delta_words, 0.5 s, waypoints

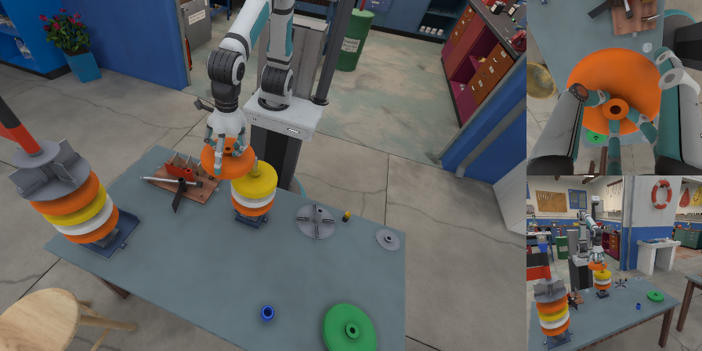R -67 509 560, -1 100 0, 99 1 10, 34, tips 0 -24 145, 90 -29 145, 15 21 145, -14 20 145, -89 -29 145. Base. Camera 913, 6 74 67, 100 -8 0

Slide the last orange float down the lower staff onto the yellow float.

R right 91 up 20 away 31 tipaway 0 close 15t500508496i500500500m494493496r505494497l500500500 B500500500
